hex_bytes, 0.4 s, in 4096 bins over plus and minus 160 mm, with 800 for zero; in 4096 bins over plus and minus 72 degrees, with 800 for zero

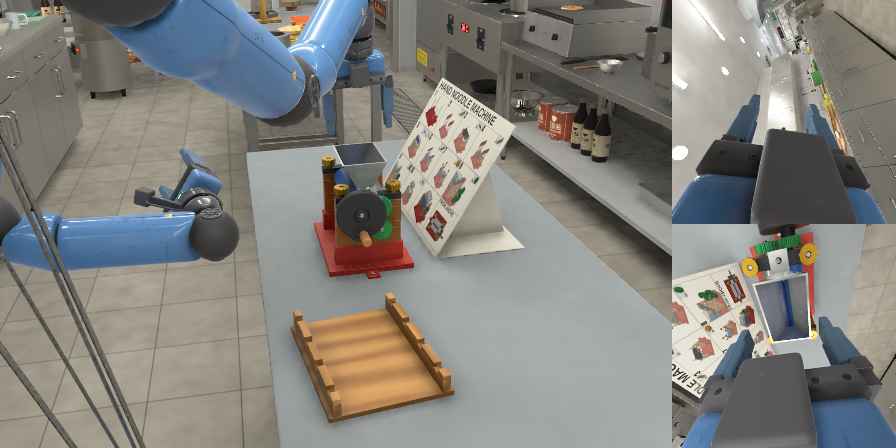R 29 351 1176, 4 100 5, -99 5 -15, 94. L -287 408 1098, -41 -10 91, -55 82 -17, 65. Base. Camera 600, -2 42 91, 100 4 0

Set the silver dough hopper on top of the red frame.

7BD7AB49F9107277FE00080C801803800800800000800800800
